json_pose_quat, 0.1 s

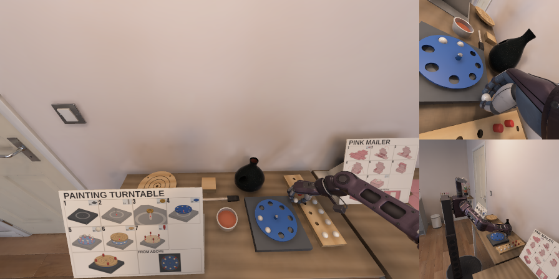R 443 -377 66, 0 -1 -100, 57 82 -1, 13, tips 12 25 105, 20 50 105, 5 51 105, -8 34 52, -18 34 47. Base. Camera 136 -7 643, 78 -2 -62, -3 -100 0
{"arm": {"position": [0.443, -0.377, 0.066], "rotation": [0.002, 0.298, 0.955, -0.006], "gripper": 0.013, "thumb": [0.012, 0.025, 0.105], "index": [0.020, 0.050, 0.105], "middle": [0.005, 0.051, 0.105], "ring": [-0.008, 0.034, 0.052], "little": [-0.018, 0.034, 0.047]}, "base": [0.000, 0.000, 0.000]}

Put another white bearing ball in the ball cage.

{"arm": {"position": [0.437, -0.311, 0.069], "rotation": [0.001, 0.298, 0.955, -0.003], "gripper": 0.001, "thumb": [0.014, 0.041, 0.100], "index": [0.018, 0.041, 0.102], "middle": [0.005, 0.045, 0.102], "ring": [-0.008, 0.034, 0.051], "little": [-0.017, 0.034, 0.046]}}
